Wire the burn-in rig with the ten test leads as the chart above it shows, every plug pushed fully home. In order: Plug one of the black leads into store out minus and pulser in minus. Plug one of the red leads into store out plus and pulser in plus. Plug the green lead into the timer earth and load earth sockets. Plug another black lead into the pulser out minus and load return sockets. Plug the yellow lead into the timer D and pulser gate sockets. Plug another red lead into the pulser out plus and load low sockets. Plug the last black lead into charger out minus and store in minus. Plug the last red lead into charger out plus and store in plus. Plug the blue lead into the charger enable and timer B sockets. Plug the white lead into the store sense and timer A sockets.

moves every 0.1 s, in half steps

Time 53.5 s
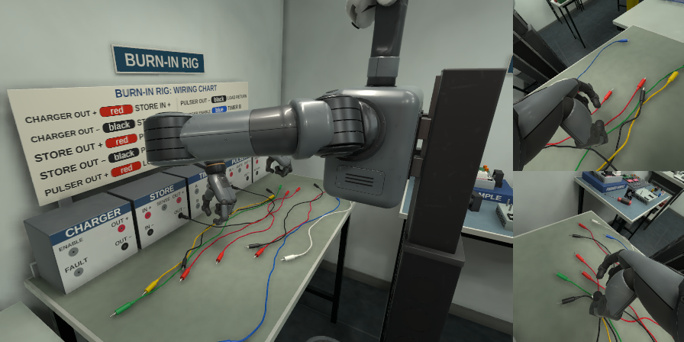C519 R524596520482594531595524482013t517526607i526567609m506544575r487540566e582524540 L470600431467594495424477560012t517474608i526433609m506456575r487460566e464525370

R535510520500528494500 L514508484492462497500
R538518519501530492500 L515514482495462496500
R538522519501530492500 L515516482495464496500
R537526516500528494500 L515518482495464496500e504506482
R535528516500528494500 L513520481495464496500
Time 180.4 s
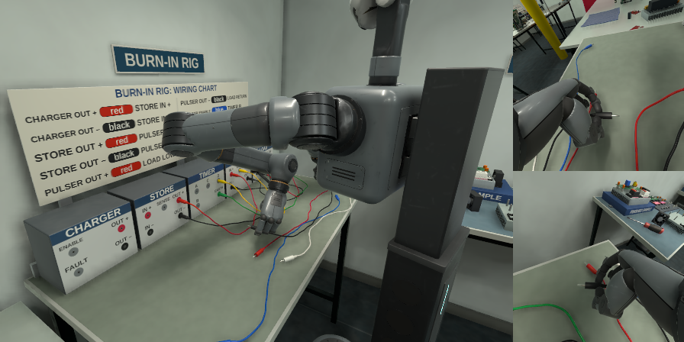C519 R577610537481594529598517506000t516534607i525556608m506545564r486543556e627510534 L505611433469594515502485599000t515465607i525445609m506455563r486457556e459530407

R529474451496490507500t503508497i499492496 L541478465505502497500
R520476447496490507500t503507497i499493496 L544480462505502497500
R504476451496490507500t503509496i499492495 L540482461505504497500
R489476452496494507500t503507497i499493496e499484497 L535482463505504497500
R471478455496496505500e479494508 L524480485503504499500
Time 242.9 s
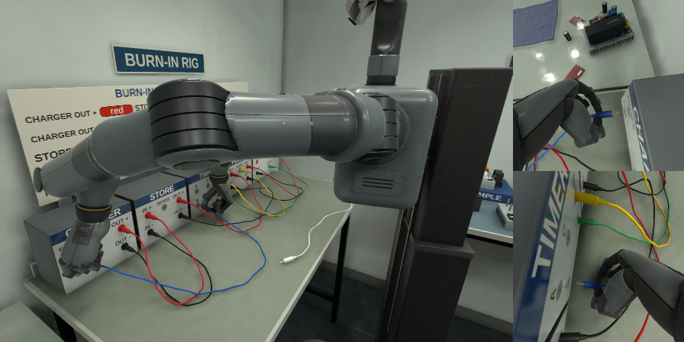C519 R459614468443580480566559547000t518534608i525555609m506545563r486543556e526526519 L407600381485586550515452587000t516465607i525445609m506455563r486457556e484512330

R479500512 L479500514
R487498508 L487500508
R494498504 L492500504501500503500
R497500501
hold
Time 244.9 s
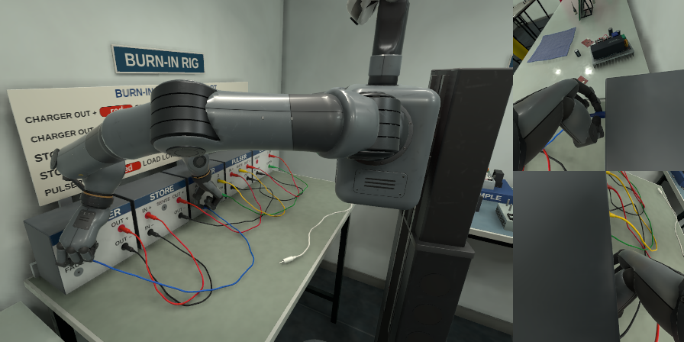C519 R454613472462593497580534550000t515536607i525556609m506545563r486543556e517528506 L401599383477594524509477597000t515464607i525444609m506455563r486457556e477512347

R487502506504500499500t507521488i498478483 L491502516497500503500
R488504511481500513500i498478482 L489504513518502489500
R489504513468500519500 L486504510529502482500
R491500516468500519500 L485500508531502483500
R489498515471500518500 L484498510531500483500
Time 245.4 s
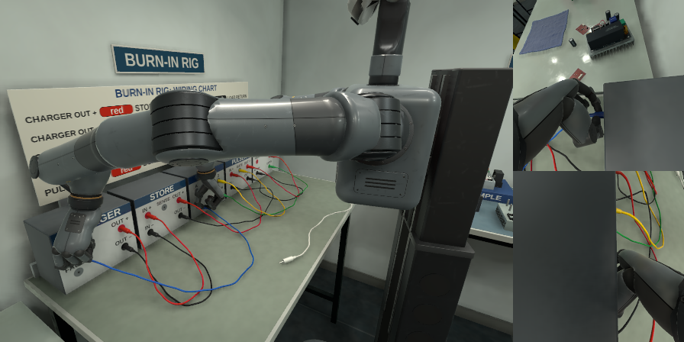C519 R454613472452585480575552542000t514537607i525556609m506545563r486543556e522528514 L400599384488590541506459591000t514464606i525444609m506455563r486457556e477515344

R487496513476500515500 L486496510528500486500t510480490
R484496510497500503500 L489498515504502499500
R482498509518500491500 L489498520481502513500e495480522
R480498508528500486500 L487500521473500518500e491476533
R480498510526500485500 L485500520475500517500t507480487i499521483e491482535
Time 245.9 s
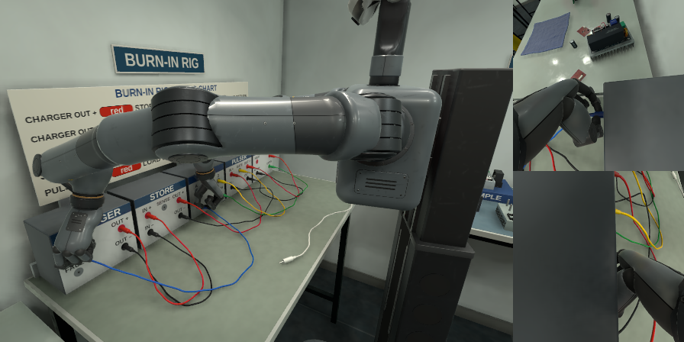C519 R454613472455589487577545545000t514537607i525556609m506545563r486543556e521528513 L400599384484592535507466594000t514463607i525444609m506455563r486457556e477514345

R480498510518500491500 L485500518484500510500
Rt507520488i499479484
L486500516499502502500
R482500511 L487500515
hold
R484500510t506515491i499483488 Lt506485491i499517488
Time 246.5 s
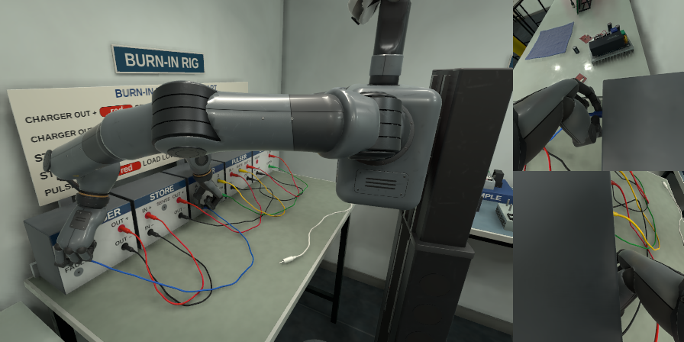C519 R453613473458590491578541547000t513538606i525556609m506545563r486543556e518528509 L400599384481593530508471595000t513462606i525443609m506455563r486457556e477513347

R492500506t502505498i499493497 L495502509t502495498i499507497
R500500500t500499500i500500501 L501502503t500501500i500499500
R500500500t500499500i500501500 L502502501t500502500
R500502500t500498499i500502499 Lt500502500i500498500
Rt500498499i500502499 Lt500503500i500498500
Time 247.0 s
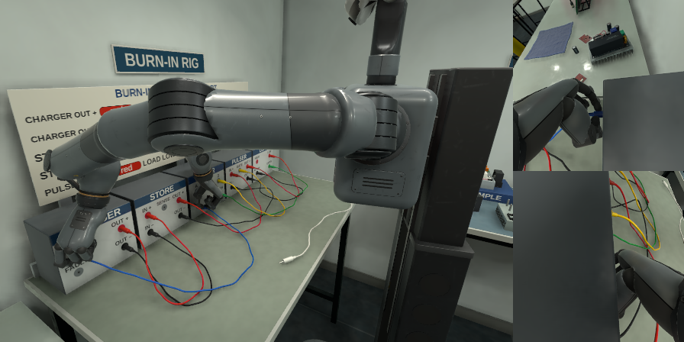C519 R454613473457590491578541547000t513535607i525558610m506545563r486543556e519527510 L400599384481593531509470595000t513464606i525441610m506455563r486457556e477512346

R501500498t501494501i500506500m500500502r500499502 L503502499t501506501i501495500m500500502r500501502
R503496497t503489502i501508500m500500506r500499505 L506498496t502509502i501491499m500501506r500501505
R509490492t503492502m500499508r500499505 L511492493t503508501i501492499m500500506r500501505
R523482487500498500500t503496500m500499507r500499505 L523482487i500496500m500500506r500501505
R537478478502494501500m500500505r500499505 L537478478499504502500t502502500i500500501m500500505r500501505
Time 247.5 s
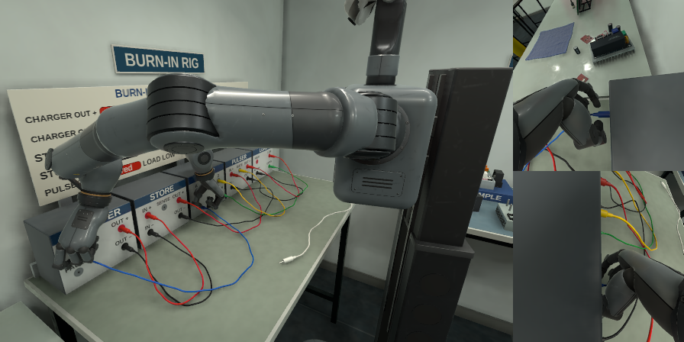C519 R456611471458590491577541548013t516526608i526567609m506544571r487542562e519526511 L403597382481593531509471595013t516474607i526432609m506455570r487458562e478510342

R547476473504494501500m500500504r500499505 L545474473499506502500i500501500m500501505r500501504
R549478472504494499500 L547476471499508502500t501500500i500501500r500501503
R543484478503494499500 L541484478497508501500
R531492483502494501500 L528490484497504501500
R515498492 L515496492
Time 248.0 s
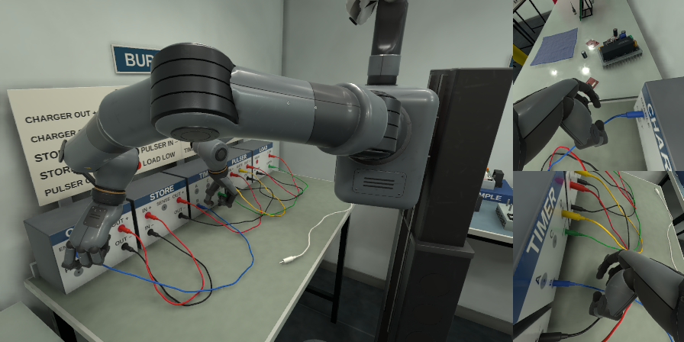C519 R468606464457590491574540554013t517526608i526567609m506544575r487541566e521522513 L414592375480593531515472595013t517474607i526433609m506457574r487460566e485503330

hold
hold
L500500500
R503498499
R508496496501502498500 L507500498
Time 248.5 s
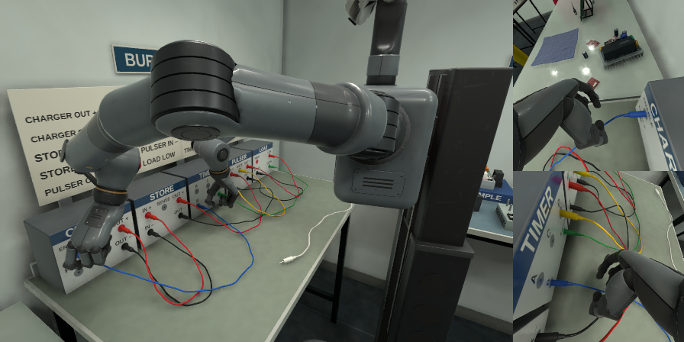C519 R468606464457590491574540554013t517526608i526567609m506544575r487541566e521522514 L414592375481593531515472595013t517474607i526433609m506457574r487460566e485503330

R516492495503506499500 L516500497500496500500
R528484492503510499500 L527502494499492502500
R539478490503514499500e501484503 L537502491497490501500
R553474486505520497500 L550502489497488501500
R564470483506522496500 L559504488497484501500
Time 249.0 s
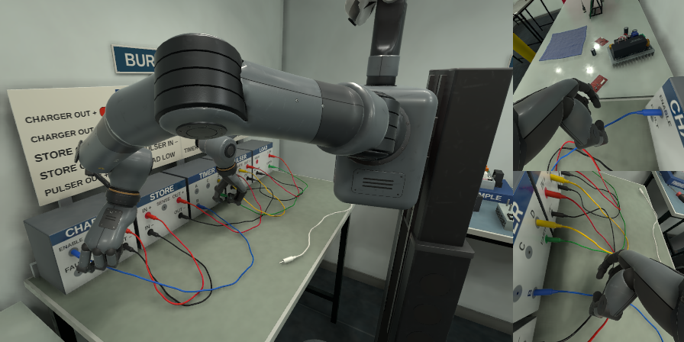C519 R477602462458591499580538546013t517526608i526567609m506544575r487541566e522519514 L423592373477593528508473596013t517474607i526433609m506457575r487460566e488501326

R570468487506524496500 L565506488496482501500e513486485
R571470494506524494500 L566506490496482501500
R570478504506522494500 L565504501497484501500
R569484514504518495500 L565506507496486501500
R569492527503516497500 L562504516496488499500
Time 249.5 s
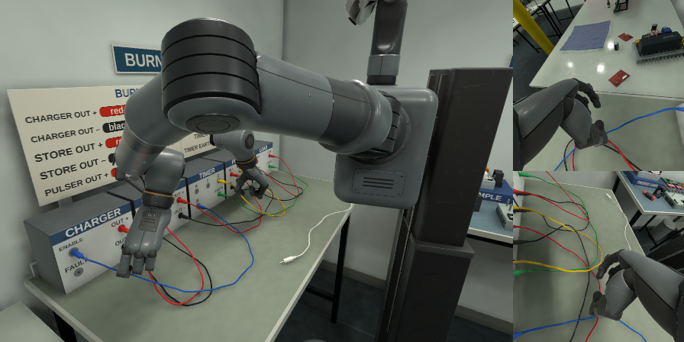C519 R495595461463592511589532532013t517526608i526567609m506544575r487541566e525516519 L439594371472594522495476597013t517474607i526433609m506457575r487460566e491499323

R567498539503514497500 L561504526498488499500
R565502545502512494500 L561504533498490499500
R566504549502512494500 L560504537498490499500
R566506549503512497500 L560504537498490499500
R566504549503512497500 L560504537498492499500e481500532
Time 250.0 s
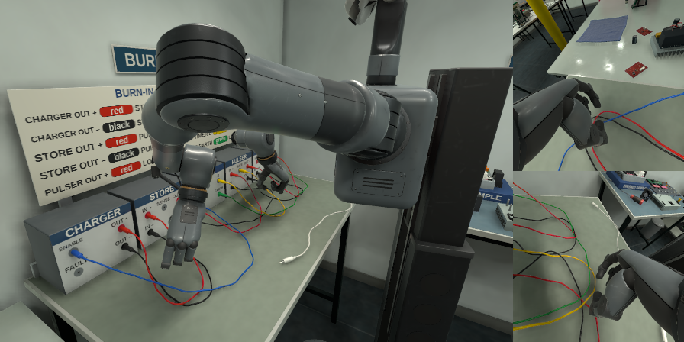C519 R516595474468593518594529520013t517526608i526567609m506544575r487541566e539514530 L457595380469594516483478596013t517474607i526433609m506457575r487460566e487500327

R566504549501512496500 L560504537498492499500e480500535
R566504549501512496500 L560504537498490499500
R566504549503512497500 L560504537498490499500
R564504549503512497500 L560504537498492499500
R551504551502512494500 L560504537498490499500
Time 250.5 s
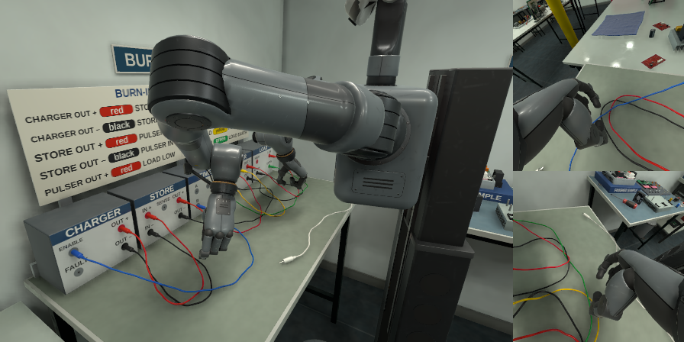C519 R534596487472593523596526509013t517526608i526567609m506544575r487541566e560511539 L474596389468594511475480595013t517474607i526433609m506457575r487460566e482501337

R537504552502512494500 L560504537498490499500
R529504558503512497500 L560504537498492499500
R529504564503512497500 L560506537498492499500
R534502568501512496500 L560504535498490499500
R542504571501512496500 L560504535498490499500
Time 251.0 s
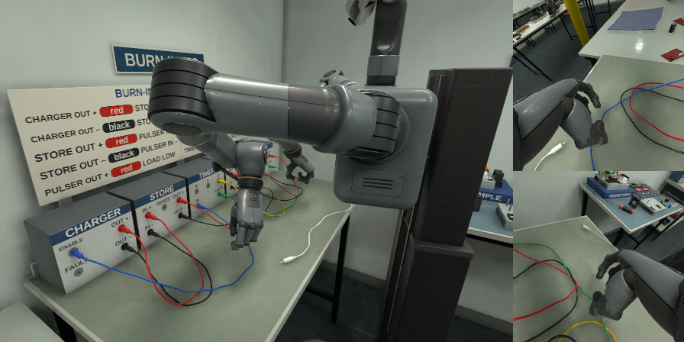C519 R544597504479594527597523499013t517526608i526567609m506544575r487541566e582505540 L490597399467594506467482593013t517474607i526433609m506457575r487460566e477506351

R554506573501512496500 L561508533498490499500
R563508569503512497500 L561510531498490499500
R575514565503514497500 L560514528498490499500e494526557
R584516557501516496500 L561518526498490499500e496524558
R592518545502516494500e571476463 L561520525498488499500
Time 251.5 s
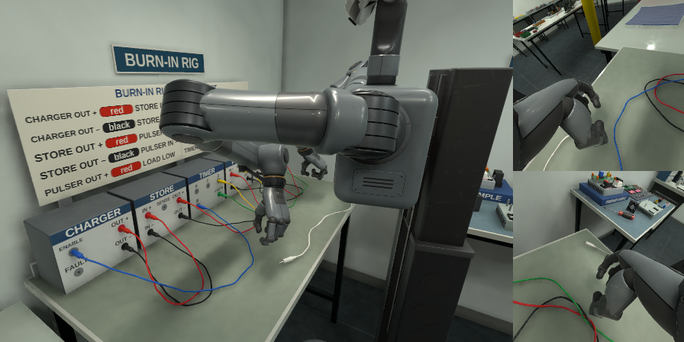C519 R560599521485594530597520488013t517526608i526567609m506544575r487541566e605496533 L505599406466594501459484590013t517474607i526433609m506457575r487460566e475513368

R598522535502516494500e564480458 L562522523498488499500
R600524523502516494500e556480459 L560522522498488499500
R599522512502514494500 L560522522499488497500
R593524499502514494500 L560522522499490497500
R585522490501516496500 L556520521498490499500
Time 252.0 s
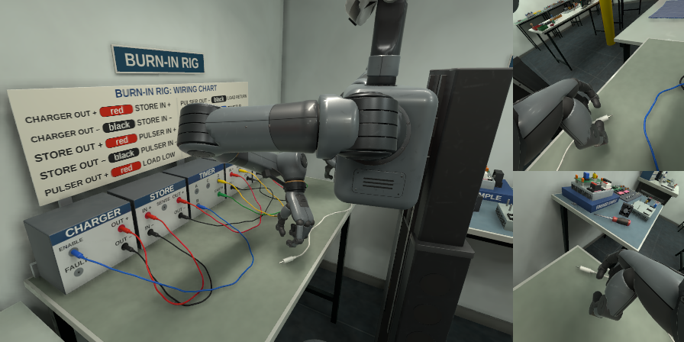C519 R590606528495594533595515473013t517526608i526567609m506544575r487541566e618490523 L524606413467594494448487584013t517474607i526433609m506457575r487460566e477524382

R568518493501514496500 L547518518498490499500
R551514498499510496500 L538514513501492498500
R535510503499506496500 L527510509501496498500
R519506506501504498500 L517506506500498500500
L508502503500498500500
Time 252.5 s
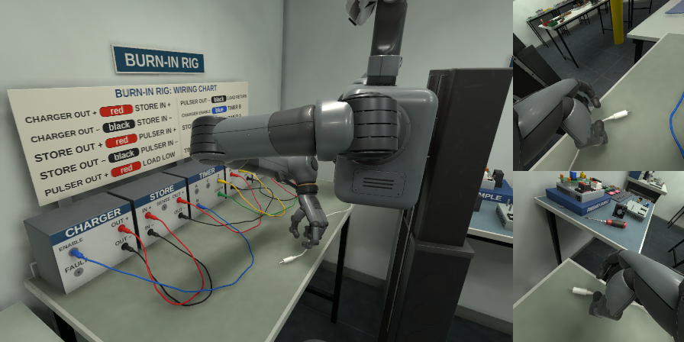C519 R603610528500594534593513465013t517526608i526567609m506544575r487541566e620488520 L534610416467594491443487581013t517474607i526433609m506457575r487460566e480530390

R502500501 L502500501
hold
hold
R499510508 L490510492500496500500
R499522516 L481520487500490500500
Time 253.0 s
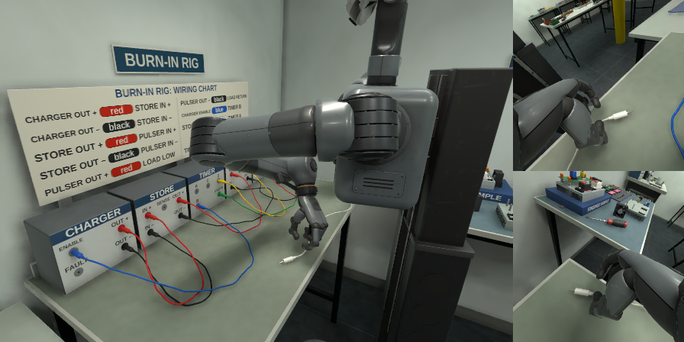C519 R604612529500594534593513465013t517526608i526567609m506544575r487541566e619488521 L533611415467594491441487580013t517474607i526433609m506457575r487460566e480530389

R498534520 L472532482500484500500
R497540522 L468540481500484500500
R499538516 L475540485500488500500
R499532508 L488536492
R501522503 L497526497500498500500
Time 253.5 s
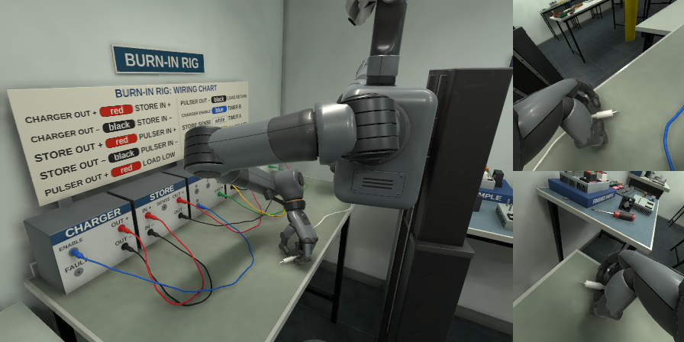C519 R603621533500594534593512464013t517526608i526567609m506544575r487541566e611495529 L527621411469594487433488573013t517474607i526433609m506457575r487460566e478534382

R500514500 L500516500
R498508499
R498508499 L499506502
Ri500502502 L499506504
Ri500502503
Rt501503500i500500502 Lt500498500i500501502
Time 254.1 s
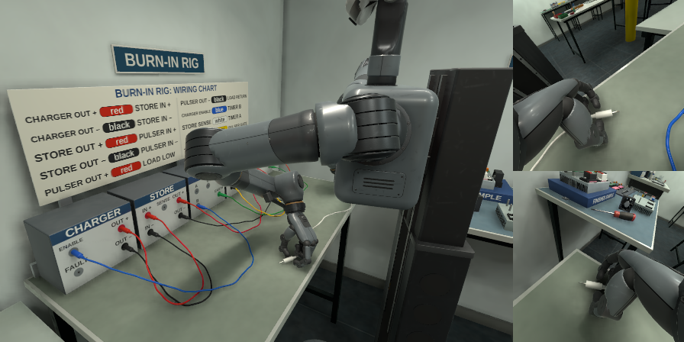C519 R604622533501594534593512465012t517526607i526565607m506544575r487541566e609496531 L527622411469594486433488573012t517474607i526435607m506457575r487460566e478535382

R496504499t501505500i500497502 Lt501496500i500503501
Rt500505500 L498504506t500496500
R496504499i500497501 Lt500496500i500503501
Rt500502500i500496501 L496504505i500503501
R494504500t500502500 Lt500498500i500503501
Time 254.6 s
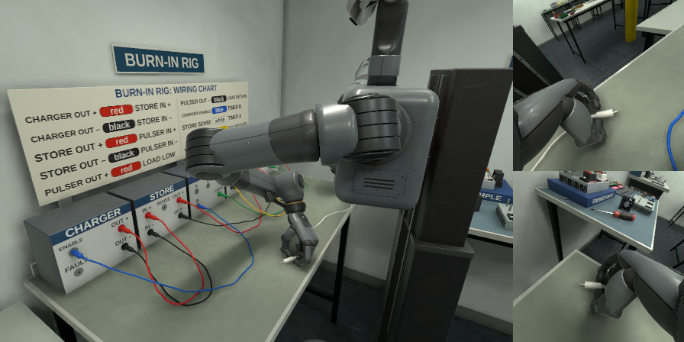C519 R604622532501594534593512464005t517531608i525561608m506544575r487541566e610496530 L527622411469594486433488573005t517469607i525438608m506457575r487460566e478535382

Rt500502500i500496501 Lt500498500i500504501
Rt500503500i500496501 Lt500498500
Rt500503500i500496501 Lt500497500i500504501
Rt500503500i500496501 Lt500497500i500504501
Rt500502499i500498499 Lt500501500i500504501
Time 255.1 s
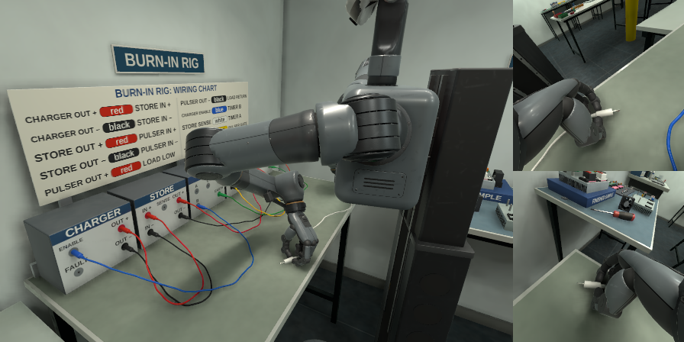C519 R604622532501594534593512464001t517533608i525558609m506544575r487541566e610496530 L527622411469594487432488573001t517467608i525442609m506457575r487460566e478535382

Rt501508495i499492495m500500497r500500498 Lt501498499i500502499
Rt502514492i499487491r500500497 Lt501491495i499507495m500500498r500500498
Rt502515492i499486492m500500497 Lt502484492i499512492m500500497r500500497
R497498501t503515493m500500497r500500497 L497500501t502484492i499513492m500500497
R498492499m500500497r500500497 L499494502i499514493m500500497r500500497
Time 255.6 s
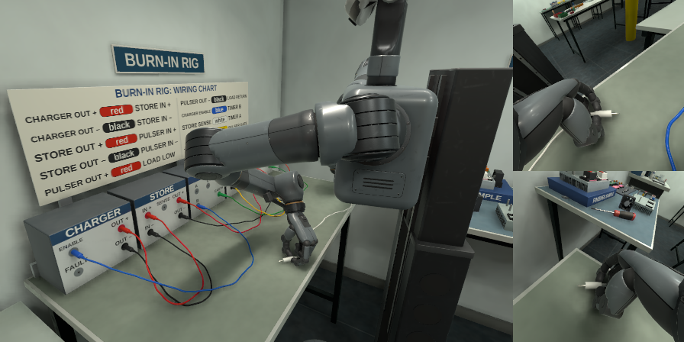C519 R603622533500594534593513464000t516536606i525556608m506544570r487541563e610496530 L527622411469594487432488573000t515464606i525443607m506456571r487460563e478535382

R498484499t504513494i499488493m500500497e521492486 L499488502t504488495i499513494m500500497r500500497
R499476497t503508497i499491496m500500497r500500497 L500484500t504492497i499509496m500500497
R494470494499498502500t503505498i499494497m500500497 L501480498t504495498i500505497m500500497r500500497
R489466490499496502500m500500497r500501497 L500476500m500500497
R479464487501492503500m500500497 L496472501502502501500m500500497r500499497
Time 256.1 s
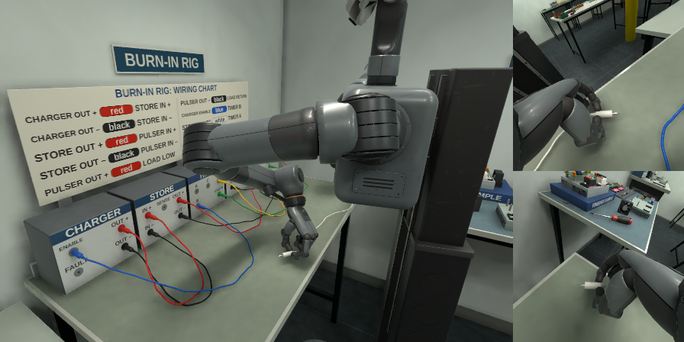C519 R601614531498594534593513467000t516535607i525556608m506544566r487541558e616492525 L527616412469594487433487573000t516465607i525443608m506456567r487460559e478532381

R470462484501490504500m500501498r500501498 L491468501502504501500m500500497
R457462490500488506500 L487468502503506503500
R443464500499486508500 L484468503505508504500m500499498r500499499
R429466510499484508500 L478468503506510502500
R418466517499482508500e505510504 L475468504508514503500
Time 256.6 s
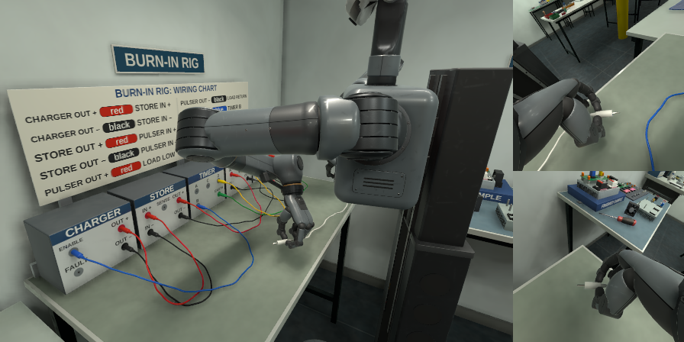C519 R585604531488594533596520480000t516535607i525556608m506545564r487542557e620489520 L522607413466594494439482577000t517465607i525443608m506455563r487458557e476524378

R410466512499482510500 L471468505509514505500
R406466503499482510500t503507497i500493496m500500499r500501499 L468468506509514503500
R403466489499480510500t503506497i500494496 L468468506509516503500
R399468479499482510500t503508497i500492496 L469470504509516503500
R401470467497482509500t502506498i499494497 L469470504509516503500
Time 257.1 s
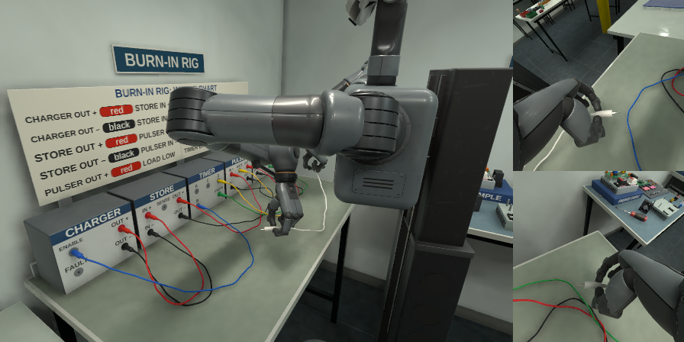C519 R561595530475593529596527494000t517535607i525556608m506545563r486543556e615493526 L514599415464593507450474583000t517465607i525443608m506455563r487458557e475515373

R404470458497482509500 L468468506509516503500
R410474447497482509500 L468468506509514503500
R420480438497484508500t502508497i499493496 L469470504510514501500
R430484432497486508500t502507497i499494496 L466474506510516501500
R435488428497486508500 L464478507510516501500
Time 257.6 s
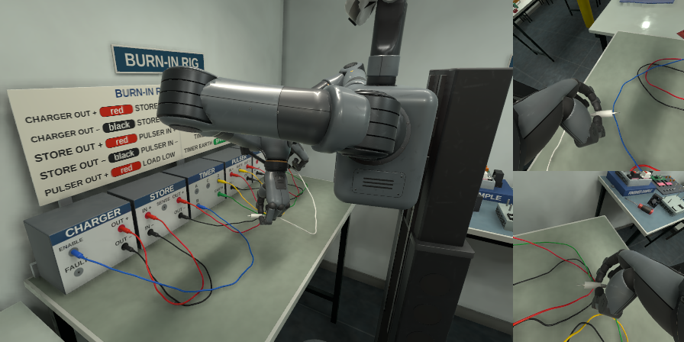C519 R535589513463591520593535510000t517535607i525556608m506545563r486543556e596499536 L504591417465591523464464586000t517465607i525443608m506455563r487458557e475507364

R446496427497486508500 L461482508510514501500
R456500431497486508500e422514512 L457486509510514501500
R464500436496486507500 L453492510510516501500
R471502440496486505500 L452496511510516501500
R477502444496488505500 L450500511511514499500
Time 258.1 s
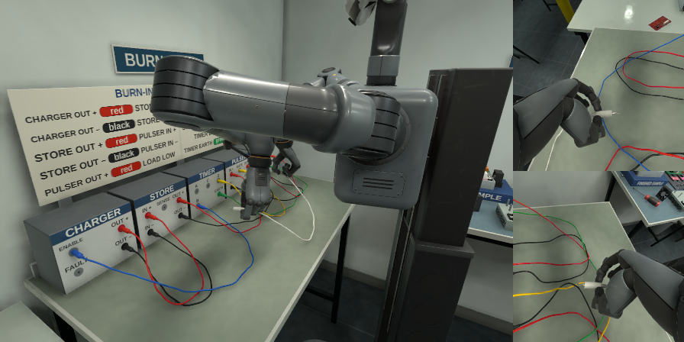C519 R524589494456589513589541521000t517535607i525556608m506545563r486543556e575503540 L492588421469588537477456587000t517465607i525443608m506455563r487458557e476504354

R477502448496488507500 L448502510509514499500
R478502453496488507500 L448504510509516499500
R474502458496486505500 L449502513511516499500
R458502461494486504500 L448502512511514499500e506498475
R441502462494488504500 L446502511511514499500e506498481
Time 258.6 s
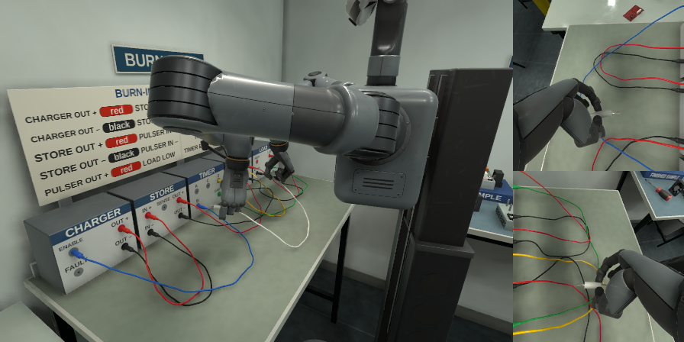C519 R515589482450587503584547529000t517535607i525556608m506545563r486543556e561507538 L478589425477584548488448585000t517465607i525443608m506455563r487458557e478504346

R433502461496488505500 L448502512511516499500
R430502462496488505500e439506480 L448504510511516497500
R430502462494488506500t503507497i499493496 L448504510509514497500
R433500461494486506500t503506497i500494497 L450506511509514497500
R434502463496486505500t503508496i499492495 L454508512509514499500i499507496r500499500
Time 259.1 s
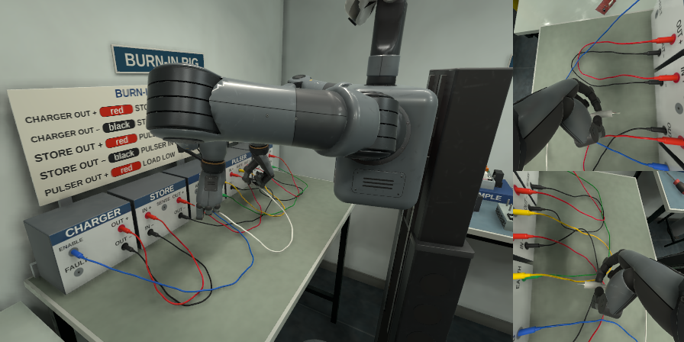C519 R495590471447584493577552537000t517535607i525556608m506545563r486543556e544510533 L464590429487580559499441580000t517465607i525443608m506455563r487458557e479507342

R434504465496488505500t502507497i499493496 L454512512509512499500
R433508467494488504500i499494496 L458516513507510498500
R435510472494488504500t502508497i499492496 L463518511505508497500
R439514480496488505500t503510496i499491495 L467518510505506497500
R444518484496490505500t503512494i499489493 L473518510504506499500
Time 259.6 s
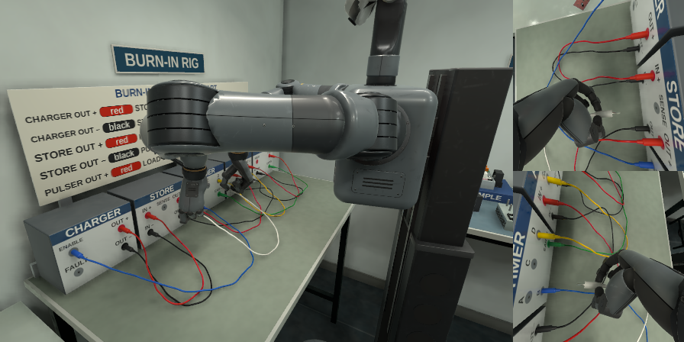C519 R477593463445582484571556543000t517535607i525556608m506545563r486543556e533514525 L454595432494577564504436577000t517465607i525443608m506455563r486457557e478512343

R453520491494492504500t503513493i499488492 L478516510
R459520497497494503500t504515492i499486491 L483512507502502501500
R468518502497494501500t504513494i499487492 L487510506
R476514503t503509496i499491495 L490508505
R484510505499498502500t503505498i499494497 L492504504
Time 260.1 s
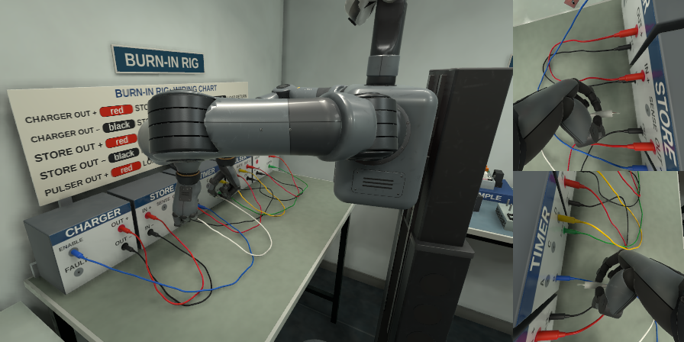C519 R468598463445581479568558545000t517535607i525556608m506545563r486543556e529518522 L450598434496576565505435576000t517465607i525443608m506455563r486457557e477515345

R490508505 L494502504
R494504504 L497502503
hold
R500500500
R500500500 L500500500
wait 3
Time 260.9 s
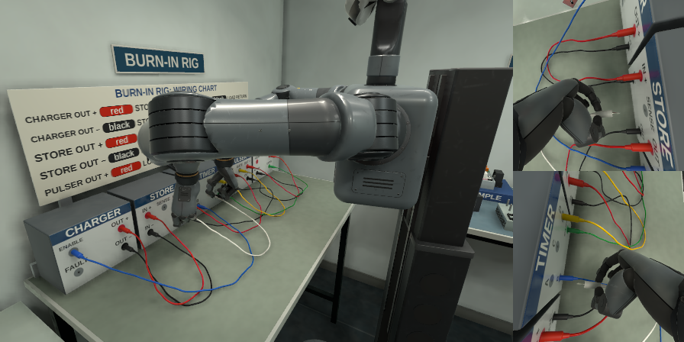C519 R466599464444580479568558545000t517534607i525556608m506545563r486543556e528519522 L449599435495576565505435576000t517465607i525443608m506455563r486457557e477515346

R492502506499504502500 L492500506500498500500
R481504513501506504500 L481502513502494501500
R469504517501506504500 L470504520502494501500
R463504522499506502500 L463504523502494501500
R468502519499504502500 L468502519502496501500
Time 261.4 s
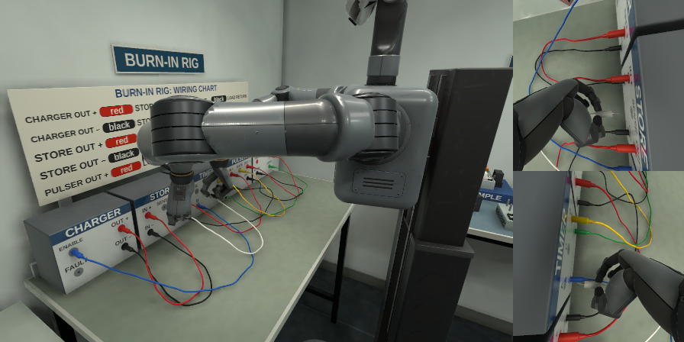C519 R460600467442579482568560542000t517534607i525556608m506545563r486543556e528520521 L443599439492575565502435576000t517465607i525443608m506455563r486457557e476517351

R479500514 L479500514
R487498506 L487498508
R493498502 L492498504t503495498
L496500501
R499500502
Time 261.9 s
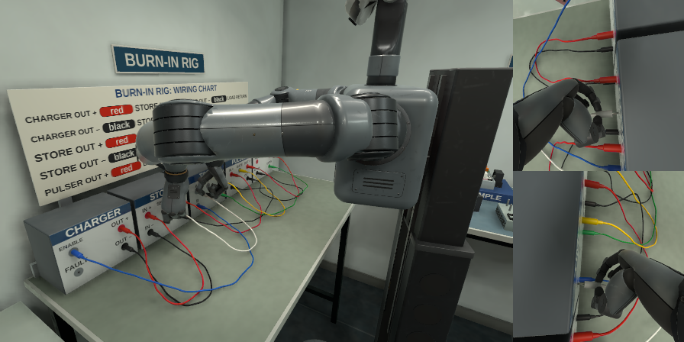C519 R456600469441579482568560542000t517534607i525556608m506545563r486543556e527520520 L439599441492575566502434575000t517465607i525443608m506455563r486457557e475518353

hold
hold
hold
hold
R496494505494496492500t502508496i499493495 L494496500497504491500t503493497i500508495
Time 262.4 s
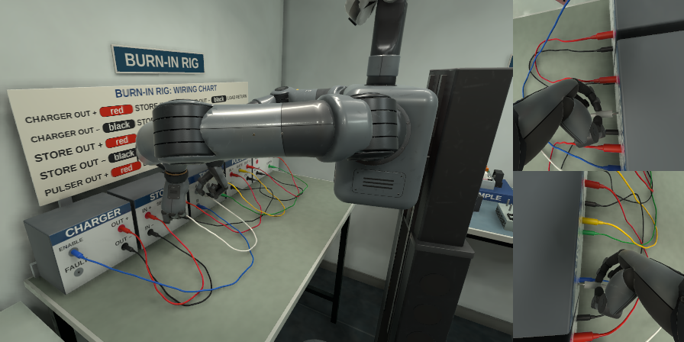C519 R456600470441579482568560542000t517534607i525556608m506545563r486543556e527520521 L439599441492575566502434575000t517465607i525443608m506455563r486457557e475518353

R494490511489492484500t502509496i499491495 L487492500493508483500t503491496i499509494
R490494511488498485500t503511495i499490494 L486494504494504485500t503490496i499510494
R486498510491504495500t504513494i499488492 L487498508496496492500t504487494i499512492
R487500508487506502500t505515493i499486491 L489500509492492499500t504485493i499514490
R486500510479508508500t505517491i499484489 L486498510484492505500t505484492i499516489
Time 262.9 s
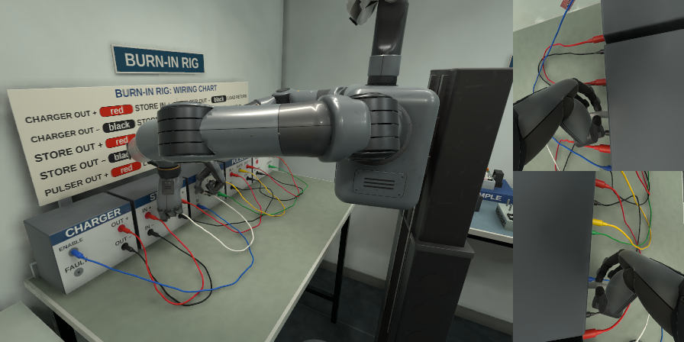C519 R455598471447580472572560534000t516536607i525556608m506545563r486543556e528522522 L437598442498580560496440580000t515464606i525443608m506455563r486457557e475520359

R485502514472506514500t506519490i499482487 L487500515476494509500t506482491i499518487
R482502515467504517500t506520488i498480485 L487500515472496514500t507481489i498520485
R483502513467502517500t507519489e541514530 L491498516471498518500
R484500511474502515500 L491498516474500515500
R484500510497500503500 L490500511497500501500t507482490
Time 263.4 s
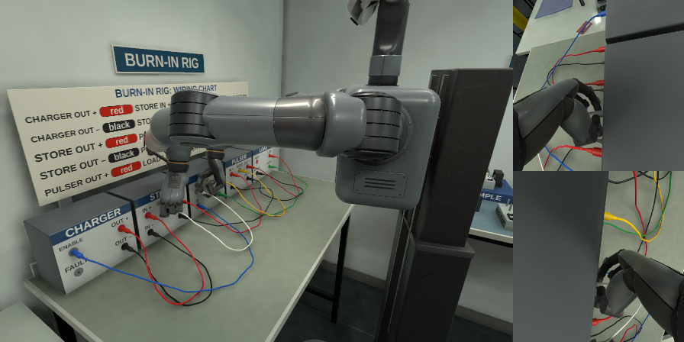C519 R453598471437564456565574515000t514537606i525557608m506545563r486543556e538526529 L435599442487591540500460592000t515462605i525442608m506455563r486457557e475516373

R485502508520500492500 L487502508520500490500
R485502508530500485500 L484502505531500483500
R486500510532500481500 L482500504531500483500
R486496510529500482500 L484496505530500485500
R486494510525502487500 L483494507525500487500
